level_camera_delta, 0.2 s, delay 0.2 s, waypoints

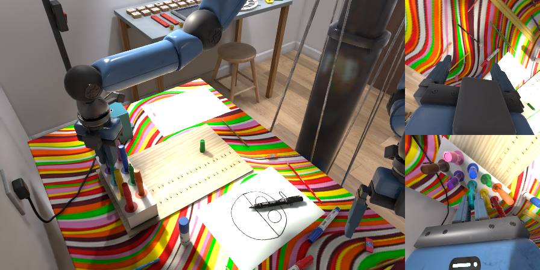R -237 548 514, 1 100 2, 98 0 -21, 15. L 314 478 256, -15 94 -31, -91 0 42, 94. Base. Camera 711, 0 67 74, 100 0 0

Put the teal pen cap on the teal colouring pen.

R500512500498500501511 L500500501 B500500500
